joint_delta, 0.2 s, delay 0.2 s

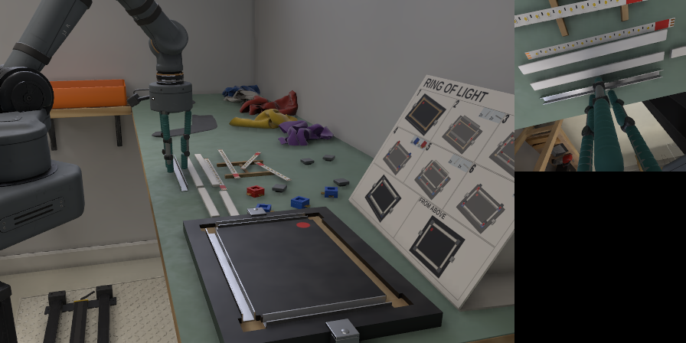R joints -45 60 28 110 -13 49 -13, 509 18 26, 0 0 -100, -26 -97 0, 33. Torso joints 716. Base. Camera -425 -749 381, 83 47 -30, 50 -87 0

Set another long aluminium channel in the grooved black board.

R499501506503503489501500 B500500500
